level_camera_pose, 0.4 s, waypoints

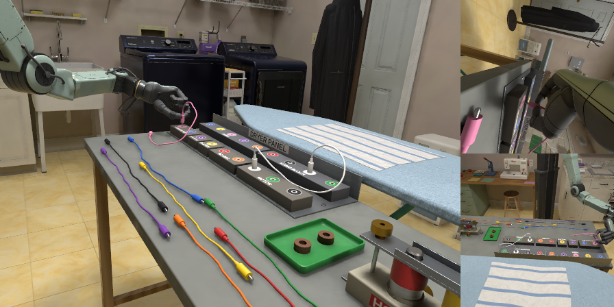R -141 261 1180, 72 41 -55, 63 -5 78, 0, tips 22 41 128, 25 66 131, 8 55 75, -14 52 67. Base. Camera 329, 2 31 95, 100 -6 0
R465565545572541445563495578000t500500500i500500500m500500500r500500500 B500500500

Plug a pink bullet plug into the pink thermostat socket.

R465568545573539444563494578000t501508496i501492495r499500499
